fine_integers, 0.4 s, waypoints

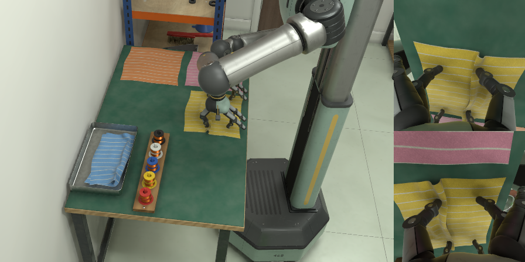R 301 -81 21, -8 2 -100, -99 12 8, 67, tips 0 -45 145, 23 103 129, 0 41 147, -23 102 129. L 326 84 21, -8 0 -100, 99 -13 -8, 65, tips 0 42 145, 23 -102 129, 0 -41 147, -23 -102 129. Base. Camera 509 1373 1294, -6 -70 -71, -100 4 4
30148,-8069,2114,20448,-23182,-1086,6750,0,-4466,14492,2303,10270,12890,0,4054,14667,-2303,10230,12910,32556,8371,2051,-23222,-20323,907,6506,0,4214,14496,2303,-10221,12938,0,-4062,14672,-2303,-10217,12934,0,0,0

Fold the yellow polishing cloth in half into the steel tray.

29720,-8110,1591,20341,-23055,-1128,4635,0,-3027,14419,2303,10284,12894,0,4033,14669,-2303,10265,12882,32000,8587,1507,-23034,-20139,1205,4738,0,3033,14382,2303,-10241,12919,0,-4147,14680,-2303,-10242,12911,-64,2,-5
